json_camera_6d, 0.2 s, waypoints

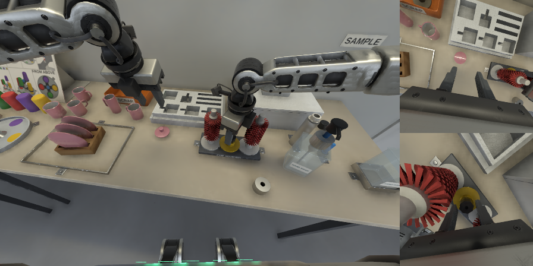R 105 10 474, 0 64 77, 56 -64 53, 42. L -133 -89 398, 7 38 92, 99 9 -11, 44. Base. Head -1 50. Camera 433, 0 -64 -76
{"right": {"position": [0.105, 0.010, 0.474], "rotation": [-0.828, -0.430, 0.359, 0.560, -0.638, 0.528], "gripper": 0.042}, "left": {"position": [-0.133, -0.089, 0.398], "rotation": [0.123, -0.920, 0.371, 0.990, 0.086, -0.115], "gripper": 0.044}, "base": [0.000, 0.000, 0.000], "head": [-0.017, 0.871]}

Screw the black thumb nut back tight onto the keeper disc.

{"right": {"position": [0.105, 0.009, 0.474], "rotation": [-0.991, -0.104, 0.084, 0.133, -0.762, 0.633], "gripper": 0.042}, "left": {"position": [-0.133, -0.089, 0.398], "rotation": [0.123, -0.920, 0.371, 0.990, 0.086, -0.115], "gripper": 0.044}, "base": [0.000, 0.000, 0.000], "head": [-0.017, 0.871]}
